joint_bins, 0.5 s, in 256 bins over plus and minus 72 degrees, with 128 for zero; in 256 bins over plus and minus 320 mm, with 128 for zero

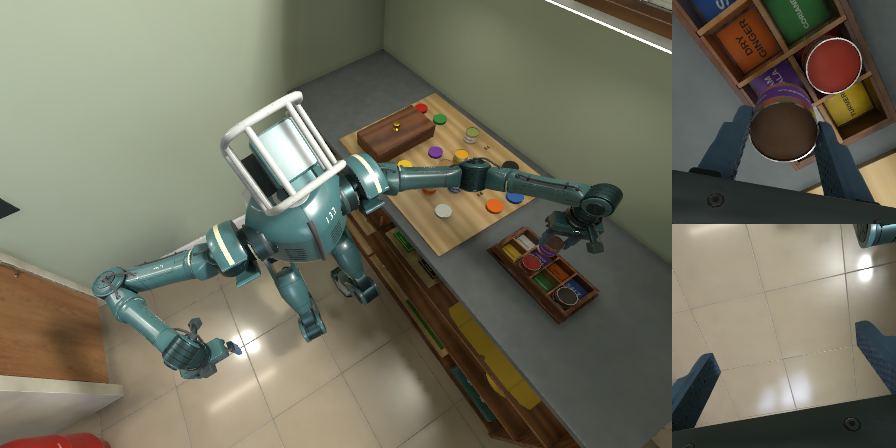R joints 95 111 -90 139 -88 96 -152, 230 -405 33, -1 -1 -100, 0 100 -1, 110. L joints 81 63 -50 54 68 -112 119, 470 588 114, 1 -1 -100, -71 -70 0, 50. Torso joints 268. Base. Camera 535 -90 947, -48 19 -86, 50 86 -10

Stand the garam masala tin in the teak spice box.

128 128 128 128 128 128 128 255 129 127 128 126 127 128 128 83 128 128 128 128
